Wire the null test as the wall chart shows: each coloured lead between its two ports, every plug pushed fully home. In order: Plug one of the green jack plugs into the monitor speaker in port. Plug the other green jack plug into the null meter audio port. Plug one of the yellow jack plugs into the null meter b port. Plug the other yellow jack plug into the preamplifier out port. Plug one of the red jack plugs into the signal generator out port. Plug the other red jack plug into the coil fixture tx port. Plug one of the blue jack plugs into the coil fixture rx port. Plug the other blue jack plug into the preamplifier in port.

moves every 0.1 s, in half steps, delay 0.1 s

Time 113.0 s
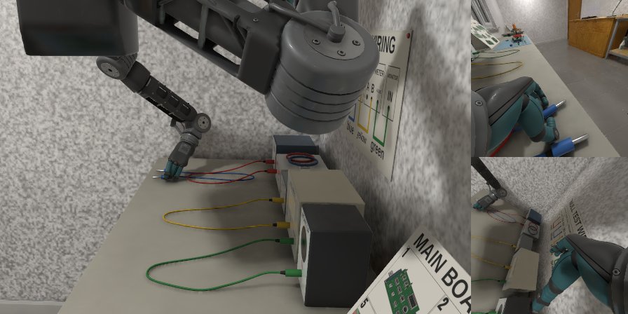C517 R530507452512599492537503593096t515488623i521606624m504606625r487607622e519511360 L441623583458591502504500600015t517475606i518434607m506456574r490460566e406524575

L501506496500482500500t500499501i499498501m500500501r500500501
L501510494500466500500
L499512496500464500500r500500501
L500510500500472500500t501495500i501505500
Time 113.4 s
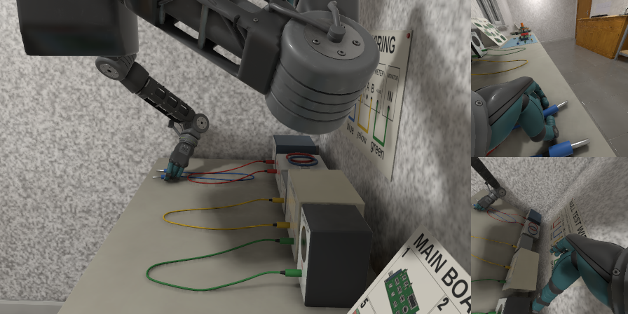C517 R530507452512599492537503593096t515488623i521606624m504606625r487607622e519511360 L441624582458591495489500599014t517473606i517433608m506457574r490460567e405525574

L500510500500486500500
hold
L497508494i500505500
L495508495500500500500
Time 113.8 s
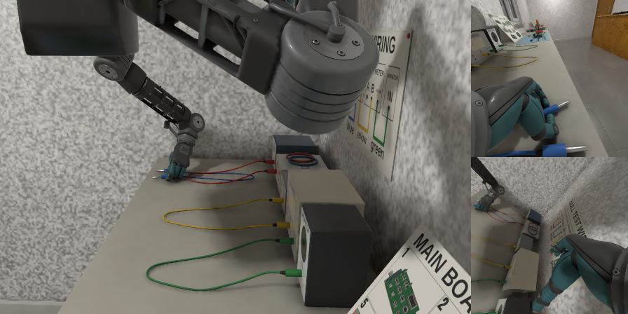C517 R530507453512599492537503593096t515488623i521606624m504606625r487607622e519511360 L442625582459591491480500598007t519469606i518438607m506457574r490460567e404525574

Lt499498500i500504500
Lt499502501i500504501
Lt499501501i500500501
Lt499497499i500502499m500500499r500500499
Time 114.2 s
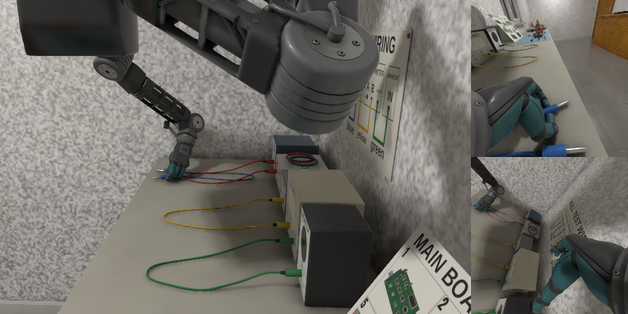C517 R530507452512599492537503593096t515488623i521606624m504606625r487607622e519511360 L442625582459591491479500598005t519469606i518441607m506457574r490460567e404525574

Lt500493498i501505498m500500497r500500497
Lt500491497i501508497
L497506496m500500497r500500497
Lt500492497m500500497r500500497
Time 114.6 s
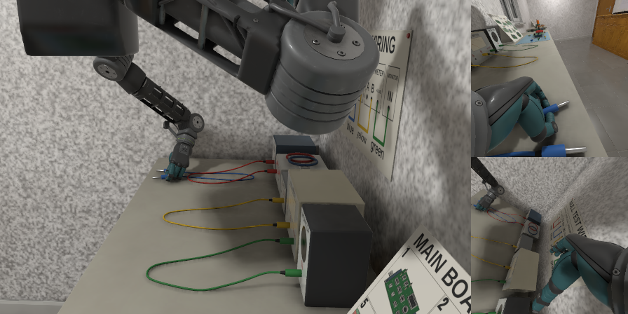C517 R530507453512599492537503593096t515488623i521606624m504606625r487607622e519511360 L441625582459591491479500598003t519467605i519442606m506457571r490460563e404525574

Lm500500497r500500497
Lm500500497r500500497
hold
L497500496m500500497r500499497
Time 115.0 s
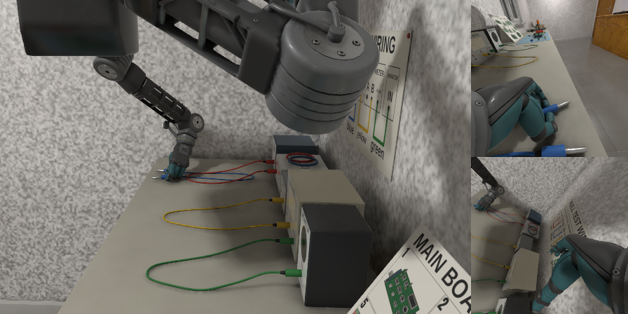C517 R530507453512599492537503593096t515488623i521606624m504606625r487607622e519511360 L441625582459591491479500598002t519466605i518442607m506456568r490460560e404525574

L499492496500498500500
L502480498500488500500m500500497r500499498
L508468500500472500500t500496498i501506497m500499497r500499498
L516458499500456500500t500498499i501504498
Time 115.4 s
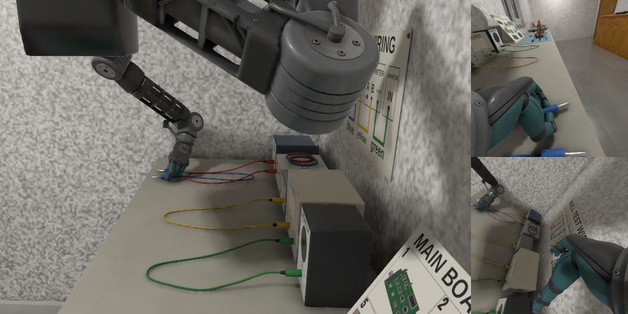C517 R530507452512599492537503593096t515488623i521606624m504606625r487607622e519511360 L442621581460591487470500595002t518466606i518441608m506456564r490458557e400523575

L526454495500444500500r500499499
L537458493500438500500m500500501r500499500
L547464489500438500500t500497499i501505498m500500501
L552472486500438500500t501496498i501506497
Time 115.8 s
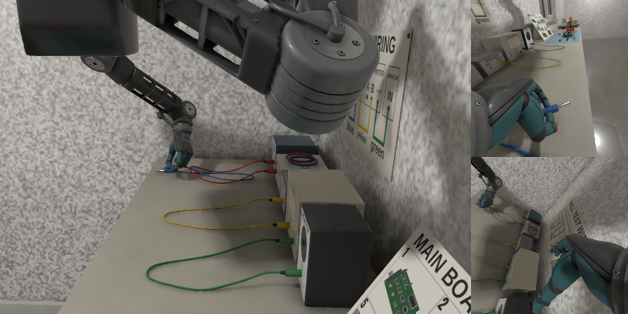C517 R530507452512599492537503593096t515488623i521606624m504606625r487607622e519511360 L448613580467591474438500579003t518466606i519441608m506456563r490457556e391518574

L554478484500438500500t500497498i500505497m500499499
L556486483500436500500t501496498i501506497e463498478
L558490483500436500500t500495498
L558494483500438498500t500494497i501507496
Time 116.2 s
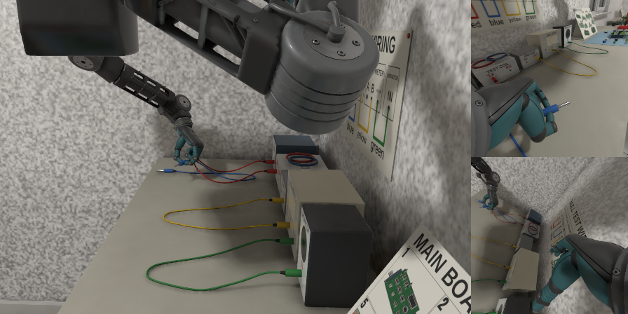C517 R530507452512599492537503593096t515488623i521606624m504606625r487607622e519511360 L461609576483590461408499539004t518467606i519441607m506455563r490457556e384518570

L557496481502438498500t500493497i501508496
L555498481502438500500
L555500481500438500500r500500499
L555502481500440500500t501492496i502509496e489494494
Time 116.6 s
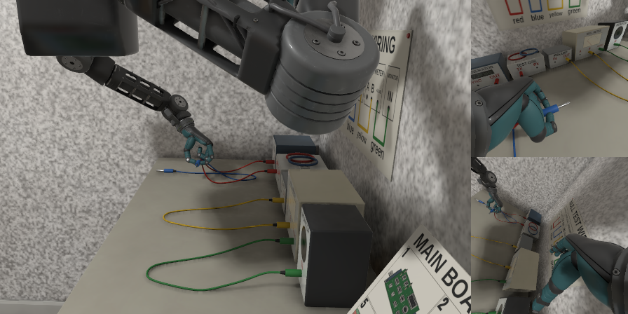C517 R530507452512599492537503593096t515488623i521606624m504606625r487607622e519511360 L474608572501591458400499496003t518466606i518442607m506455563r490457556e378519565

L554504482502442500500e493498497
L550502482502446498500e491520473
L547502481500450498500e490554437
L549504480500450498500e496584395
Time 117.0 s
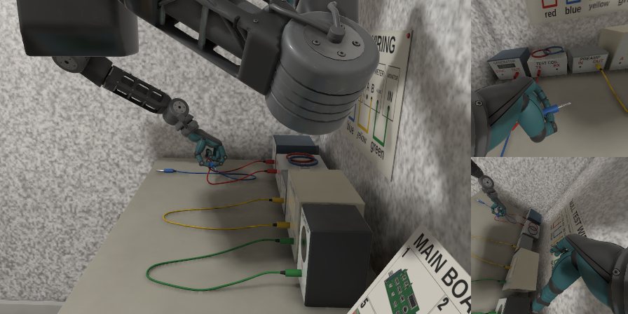C517 R530507453512599492537503593096t515488623i521606624m504606625r487607622e519511360 L483609569516591461407500462003t518466606i519442608m506455563r490457555e377523559

L552506486500446500500t500493497i500507497e512596369
L554508484500444500500e529592362
L556510485502442502500t500492497i501508496e550584358
L556514483502440502500t501491496i502509495e565574361
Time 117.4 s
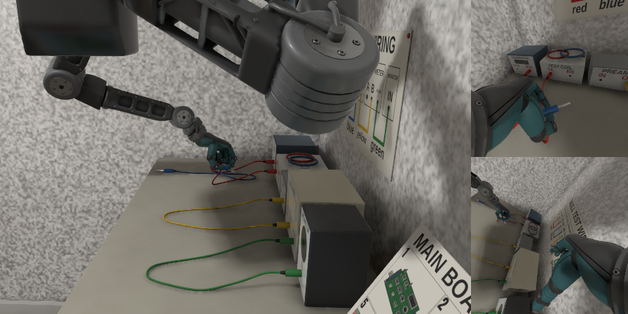C517 R530507452512599492537503593096t515488623i521606624m504606625r487607622e519511360 L496610566531590471432500427003t517466606i518442608m506455563r490457555e382541532

L558518483502438502500e579560371
L558522485502438502500e590546385
L557524487502438502500e595534402
L551524488500440502500e591524424
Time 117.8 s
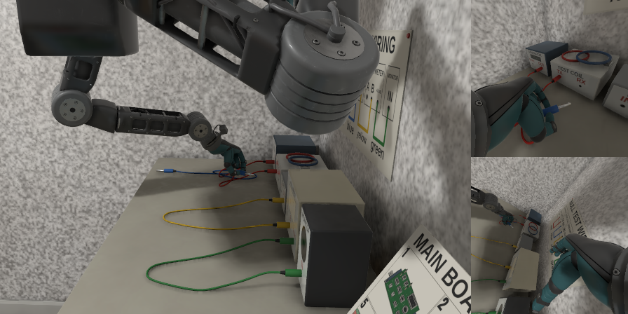C517 R530507452512599492537503593096t515488623i521606624m504606625r487607622e519511360 L506613563539591485464500407003t517466606i519442608m506455563r490457555e399551509

L541524492500448502500e578516450
L531520494502458500500e562510474
L520516498502476500500t501492497i501508496e536506495
L512512498t501495498i501506497e514504510
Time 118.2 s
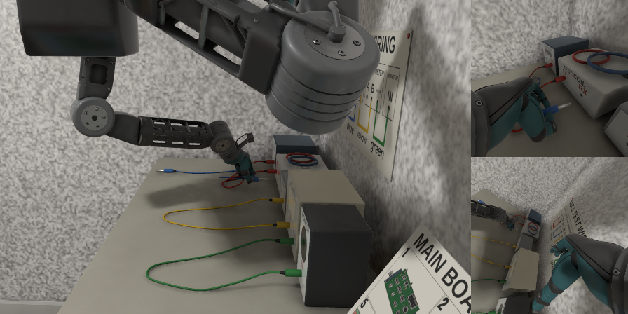C517 R530507452512599492537503593096t515488623i521606624m504606625r487607622e519511360 L515618562543590499497500400003t517466606i519442608m506455563r490457555e412554502

L503506504500498502500t500496499i500505498r500500501e505502513
Li501505498m500501501
hold
Lt501495498r500500501
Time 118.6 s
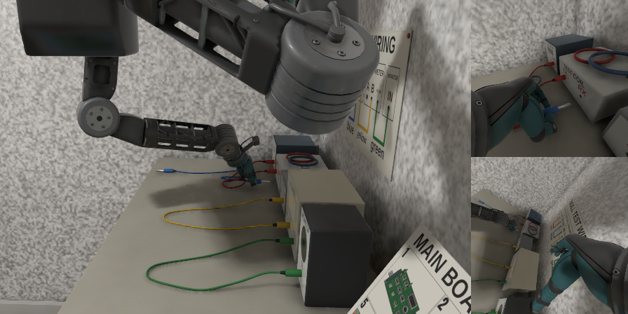C517 R530507452512599492537503593096t515488623i521606624m504606625r487607622e519511360 L515619563542591500499500400003t517467607i519442609m506455563r490457556e412554504

hold
hold
L507498503e502502512
L513494506e504502522
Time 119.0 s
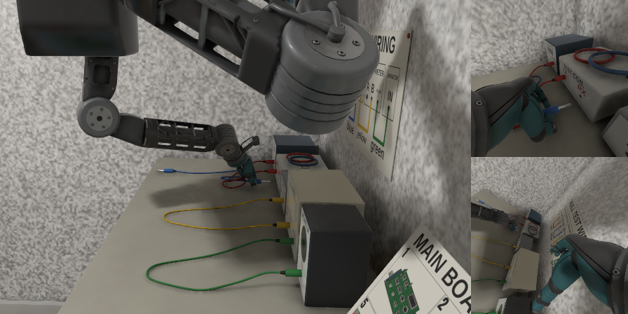C517 R530507452512599492537503593096t515488623i521606624m504606625r487607622e519511360 L516619563542591500499500400003t517467607i519442609m506456564r490457557e412554505

L520492508e509504527
L520494508e511504526
L521498504e511504526
L519498503e509502525
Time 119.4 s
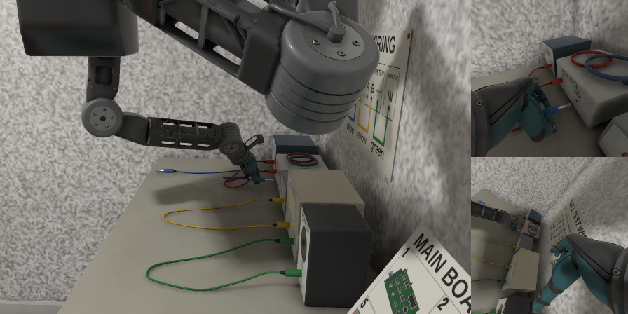C517 R530507452512599492537503593096t515488623i521606624m504606625r487607622e519511360 L519618564542591500499500400003t517467607i519442609m506456564r490457557e414555510

L515500501e506500523
L512500500e504500522
L510500500e504500520
L510500500e504500520
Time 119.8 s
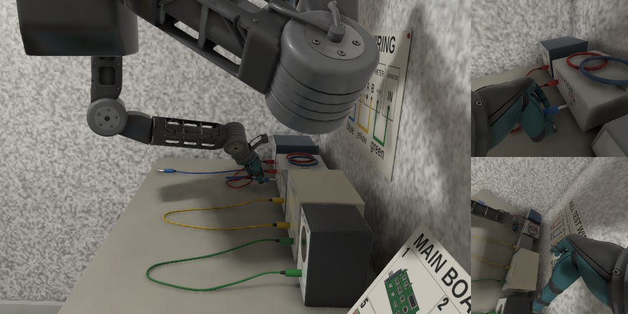C517 R530507452512599492537503593096t515488623i521606624m504606625r487607622e519511360 L523617564542591500499500400003t517467607i519442609m506456564r490457557e416555515

L508500500e502500520
L506498499e500500520
L504498499e500500520
L504498499e499498518
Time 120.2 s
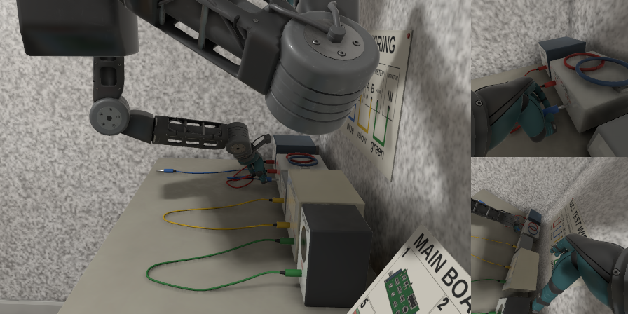C517 R530507452512599492537503593096t515488623i521606624m504606625r487607622e519511360 L524617564542591500499500400003t517467607i519442609m506456564r490457557e416555519

hold
hold
hold
L502500500t501493497i501507496m500500501
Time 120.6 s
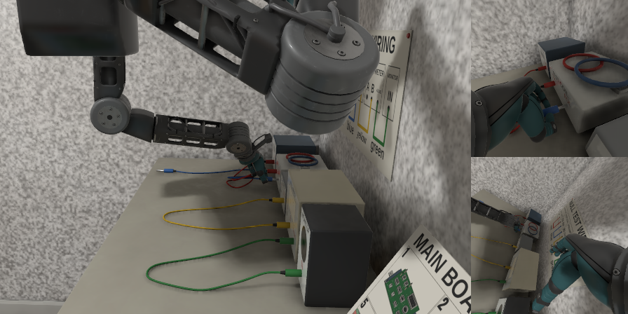C517 R530507452512599492537503593096t515488623i521606624m504606625r487607622e519511360 L524617564542591500499500400003t517467607i519442609m506456564r490457557e416555520

L506500501t501490496i501509495
L510500500m500500499
L512500500i502509495r500500499
L512500500t502489495i502511494
